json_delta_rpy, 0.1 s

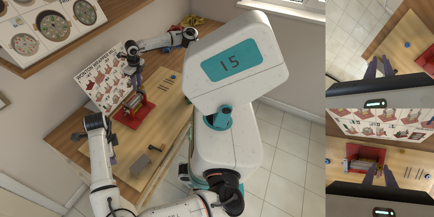R 463 -381 1014, 0 0 -100, -41 -91 0, 31. L 461 99 1049, 0 0 -100, 40 -92 0, 22. Base. Camera 214 401 1773, 8 -64 -77, -99 -12 0

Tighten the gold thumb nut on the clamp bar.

{"right": {"rotation": {"roll": 0.0, "pitch": 0.0, "yaw": 0.2}, "grip": 0.12}}
